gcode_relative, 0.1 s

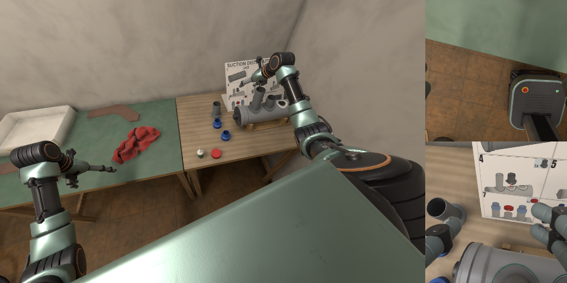R 669 -487 245, 63 6 -77, 1 -100 -7, 67, tips 0 -43 145, 12 42 147, -12 42 147. L 520 350 120, 9 0 -100, 0 -100 0, 126, tips 0 75 145, 12 -74 147, -12 -74 147. Base. Head -24 56. Camera 119 -29 714, 51 -23 -83, -41 -91 0

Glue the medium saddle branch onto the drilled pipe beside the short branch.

T1 G91 G1 X6.3 Y21.8 Z-15.0 A-0.8 B-0.6 C2.2 S67.8
